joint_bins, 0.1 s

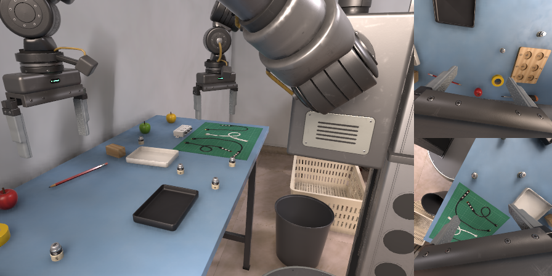R joints 139 -3 -125 122 -35 24 -113, 381 -28 148, 0 0 -100, 57 82 0, 110. L joints -41 138 37 101 -68 31 138, 507 414 192, 0 0 -100, 0 100 0, 110. Torso joints 594. Base. Camera 58 728 370, 40 -85 -35, -91 -42 0

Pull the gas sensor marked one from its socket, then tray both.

125 126 130 133 129 121 148 255 128 128 128 128 128 128 128 255 129 128 128 128
